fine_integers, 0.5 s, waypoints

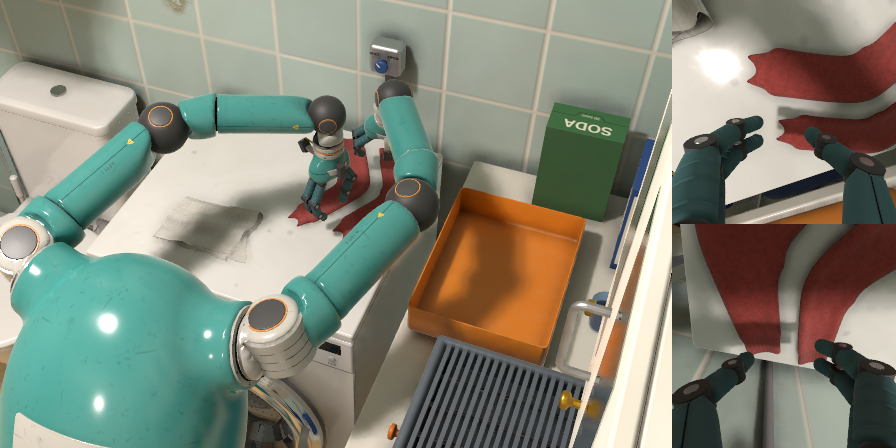R 740 -165 916, 36 24 -90, -45 89 6, 66, tips 0 -42 145, 12 41 147, -12 41 147. L 536 -133 919, 1 0 -100, 89 -46 1, 45, tips 0 32 146, 12 -31 147, -12 -31 147. Base. Camera -609 -651 2181, 63 28 -72, 38 -92 -3
73950,-16463,91590,-6166,26487,2187,6556,0,-4157,14541,1151,4134,14681,-1152,4084,14658,53576,-13283,91949,26770,16354,54,4505,0,3156,14595,1151,-3053,14666,-1151,-3063,14696,0,0,0

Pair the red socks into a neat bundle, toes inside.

73912,-16395,91635,-6168,26485,2178,6569,0,-4179,14541,1152,4123,14682,-1151,4049,14655,53534,-13219,91981,26764,16350,52,4488,0,3132,14591,1151,-3075,14697,-1152,-3169,14679,4,-3841,20
